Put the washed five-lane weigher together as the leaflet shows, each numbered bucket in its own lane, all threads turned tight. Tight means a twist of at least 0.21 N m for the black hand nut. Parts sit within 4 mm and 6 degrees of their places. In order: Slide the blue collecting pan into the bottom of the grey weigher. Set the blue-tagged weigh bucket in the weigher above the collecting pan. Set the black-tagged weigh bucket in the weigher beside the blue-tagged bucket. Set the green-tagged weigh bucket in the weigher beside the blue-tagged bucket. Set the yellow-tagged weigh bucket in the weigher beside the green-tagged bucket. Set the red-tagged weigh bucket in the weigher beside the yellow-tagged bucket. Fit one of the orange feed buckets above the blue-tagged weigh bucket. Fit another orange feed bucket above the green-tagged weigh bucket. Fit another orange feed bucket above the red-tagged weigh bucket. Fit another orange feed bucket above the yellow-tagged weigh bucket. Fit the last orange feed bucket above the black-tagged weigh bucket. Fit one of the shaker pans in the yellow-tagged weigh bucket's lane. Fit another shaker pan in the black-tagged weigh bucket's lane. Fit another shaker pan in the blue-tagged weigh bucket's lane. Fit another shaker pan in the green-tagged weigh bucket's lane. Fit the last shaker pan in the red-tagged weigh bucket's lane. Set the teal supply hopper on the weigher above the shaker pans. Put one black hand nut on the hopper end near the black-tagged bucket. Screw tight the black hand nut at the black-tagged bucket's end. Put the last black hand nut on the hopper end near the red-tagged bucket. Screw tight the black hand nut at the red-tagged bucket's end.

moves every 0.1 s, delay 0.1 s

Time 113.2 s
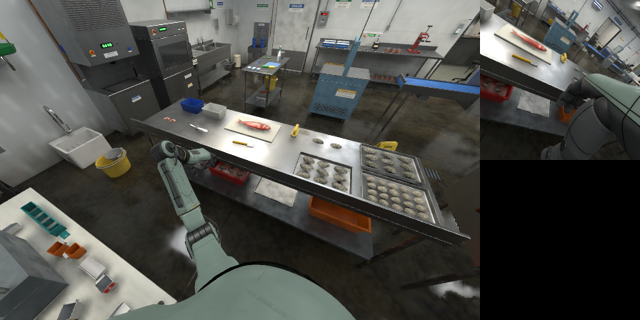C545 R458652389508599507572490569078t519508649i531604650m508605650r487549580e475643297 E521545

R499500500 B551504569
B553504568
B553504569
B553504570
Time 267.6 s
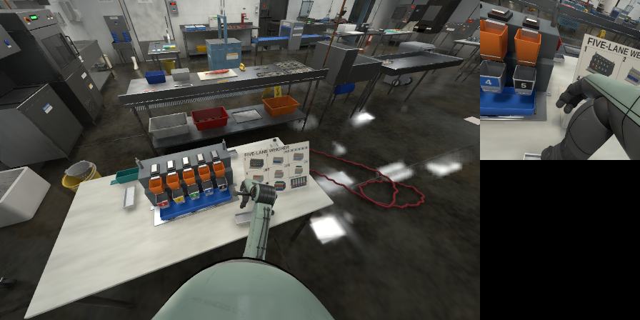C545 R510682363471596499505503600078t519508649i531604650m508604650r487548579e510666260 E503545

R520537476502481497500
R513528484502488498500
R507520492501493499500
R503510497
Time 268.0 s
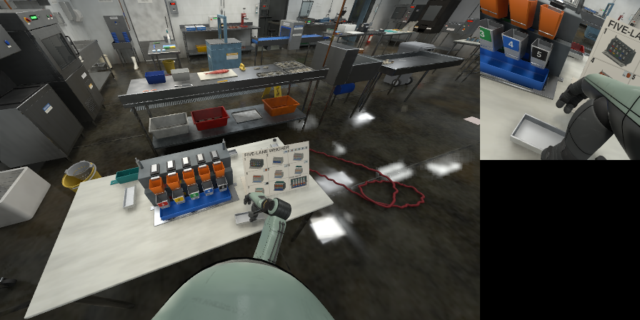C545 R517697354474596496481499598078t519508649i531604650m508604650r487548579e510667252 E503545

hold
hold
R499500500
R500506500
R500512500
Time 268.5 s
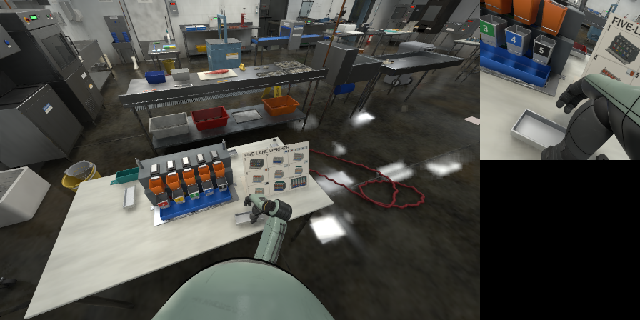C545 R518699353475597495480499598078t519508649i531604650m508604650r487548579e510667252 E503545

R500516500499501499500
R500517500
R500516500
R500515500
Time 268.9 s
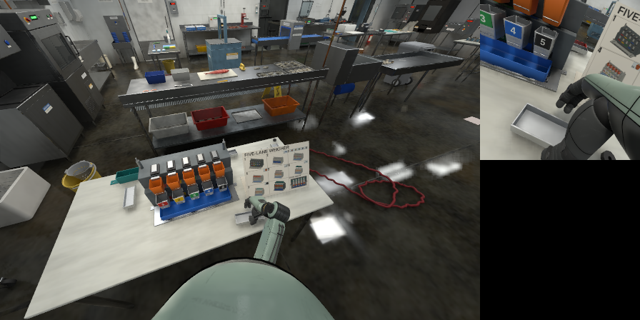C545 R518705353475597494480501598078t519508649i531604650m508604650r487548579e509667251 E503545

R500512500
R500509500
R501505500
hold
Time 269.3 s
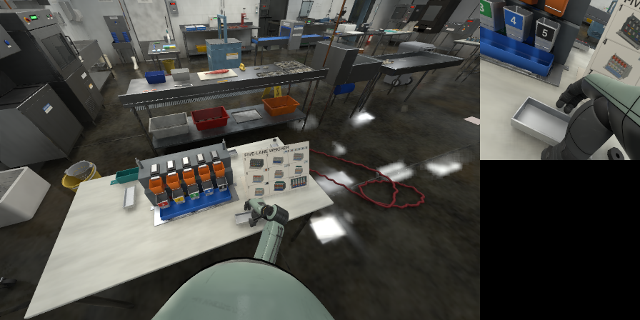C545 R518710353475597494480501598078t519508649i531604650m508604650r487548579e509668250 E503545

R500500500
Rt501502500i500499500m500498500
Rt501506500i500496500m500495500
Rt500509500i500492500m500491500
Rt500511500i500490500m500490500
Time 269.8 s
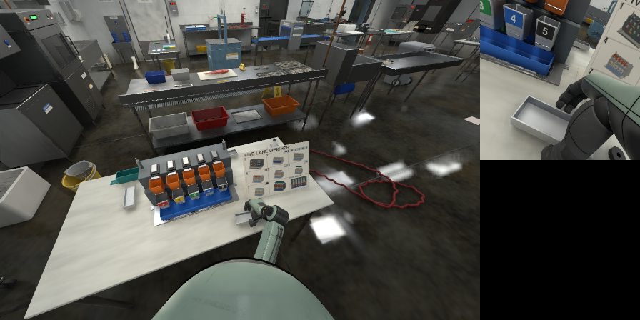C545 R518711353475597494480501598068t520513649i531600650m508599650r487548579e509668250 E503545

Rt500511500i500489500m500489500
Rt500510500i500489500m500489500
Rt500504500i500494500m499500500
Rt500502499i500499499m500499499
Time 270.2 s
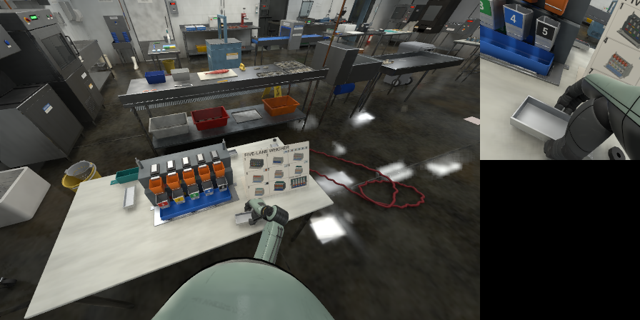C545 R518711353475597495480501598052t520519649i531591650m508591651r487548579e509668250 E503545

Rt501510498i499497499m500496498r500500497
Rt501517497i499493499m500492498
Rt501517497i499492499m500492498r500500496
Rt501518497i499490499m500490498r500500497
Rr500500497
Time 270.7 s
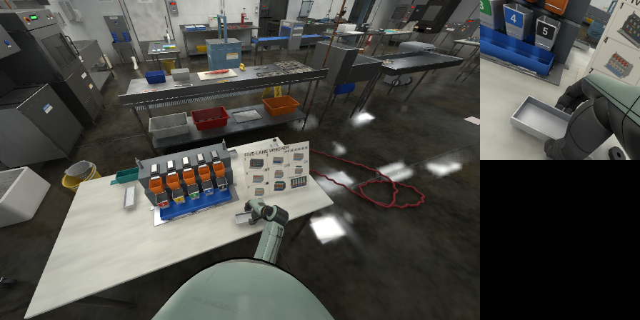C545 R518711353475597494480501598051t520521648i531591650m508591650r487548576e509668250 E503545

Rr500500497
Rr500501497
R500498500
R500491500r500501497
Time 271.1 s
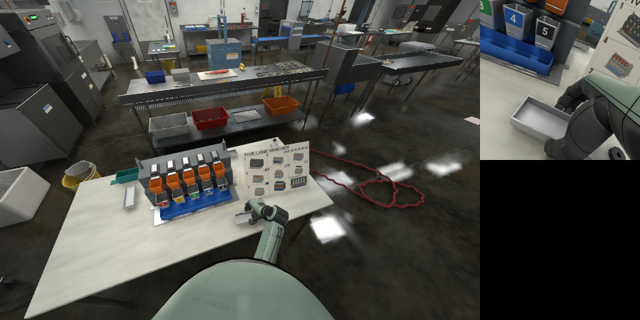C545 R518711353475597495480501598051t520521648i530591650m509591650r487549572e509668250 E503545

R499481500
R494467502500502501500m499490498r500501497
R489454504501503502500
R481447506501504502500
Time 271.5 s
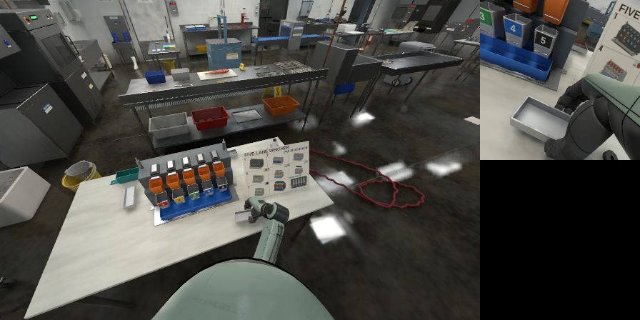C545 R516700354474597496482500598051t520521648i530590650m508591650r487550569e509667251 E503545

R474446509501506503500r500501499
R469447511501507504500
R467448513502507504500
R465451514502507504500
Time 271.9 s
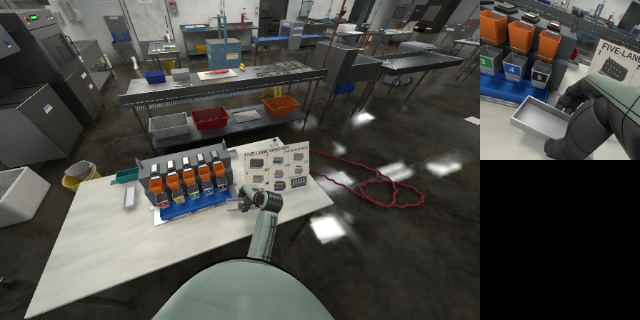C545 R506679358471596500491497600051t520521648i530590650m508590650r487551567e509667255 E503545

R463452516502508504500
R461454518502510504500
R459457519502512503500
R456461521502513503500
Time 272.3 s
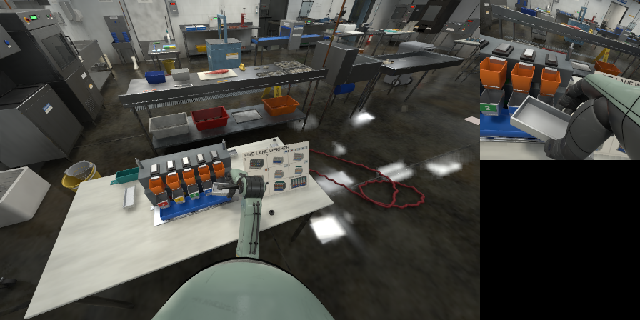C545 R490658365467594507504494600051t520521648i530590650m508590650r487551567e507665267 E503545

R454464522502515503500
R454471522502516502500
R454477522501518501500
R453483523500520500500
